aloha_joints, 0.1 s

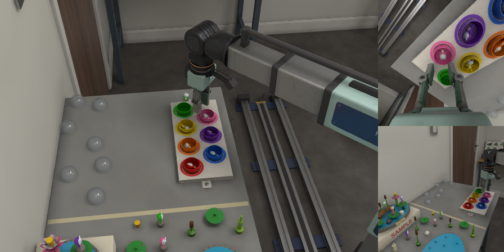R joints 89 87 106 108 0 -87 -11, 56 -673 52, 0 0 -100, 98 19 0, 32. Torso joints 624. Base. Camera 720 -101 861, -51 -48 -72, -68 73 0
[1.561, 1.519, 0.106, 0.108, -0.001, -1.522, -0.184, 0.33, 0.624, 0.000, 0.000, 0.000]

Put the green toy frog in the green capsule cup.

[1.584, 1.528, 0.124, 0.126, 0.000, -1.531, 0.217, 0.33, 0.624, 0.000, 0.000, 0.000]
